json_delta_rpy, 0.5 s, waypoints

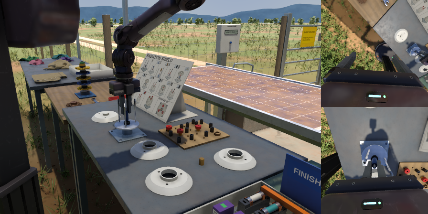R 354 -135 103, 0 0 -100, 81 -58 0, 15. L 462 318 443, 0 0 -100, 0 -100 0, 110. Base. Camera -511 -593 440, 89 32 -32, 34 -94 0

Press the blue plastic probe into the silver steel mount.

{"right": {"position": {"x": -1.2, "y": -1.2, "z": -3.9}, "rotation": {"roll": 0.0, "pitch": 0.1, "yaw": 0.5}, "grip": 0.00}, "left": {"position": {"x": -0.2, "y": -0.2, "z": 0.1}, "rotation": {"roll": 0.0, "pitch": -0.1, "yaw": 0.0}}}
